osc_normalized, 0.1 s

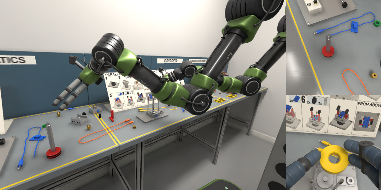R 456 365 196, 83 8 -55, 21 -96 18, 33, tips 0 -26 145, 12 22 146, -12 27 147. L 297 822 240, 24 65 -72, 94 -35 0, 126, tips 0 75 145, 12 -74 147, -12 -74 147. Base. Camera -215 783 388, 86 -42 -29, -44 -90 3

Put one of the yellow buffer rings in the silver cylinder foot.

[-0.002, 0.001, -0.003, -0.006, -0.001, 0.000, 0.71, 0.000, 0.000, 0.000, 0.000, 0.000, 0.000, 0.000, 0.000, 0.000, 0.000, -0.002, 0.002, 0.000, 0.000, 0.000, -1.00, 0.000, 0.000, 0.000, 0.000, 0.000, 0.000, 0.000, 0.000, 0.000, 0.000, 0.000, 0.000]
